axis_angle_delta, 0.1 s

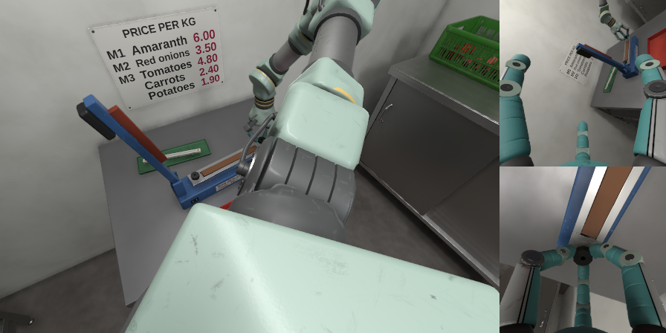R 184 -663 109, 0 0 -100, 69 -73 0, 22, tips 0 -19 146, 17 9 146, -15 10 146. L 459 45 444, -9 -99 -7, -91 11 -41, 142, tips 0 82 147, 71 -41 147, -71 -41 147. Base. Head -73 51. Camera 47 -75 690, 19 -60 -77, -95 -30 0

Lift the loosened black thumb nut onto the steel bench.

right position: 0.0 0.0 0.2; gripper: 0.7; thumb: 0.0 1.1 -0.5; index: -1.5 -0.8 -0.8; middle: 1.3 -0.7 -0.6
left position: 0.0 0.0 0.0; rotation: -0.62 -0.78 -0.09 0.1
base: 0.0 0.0 0.0
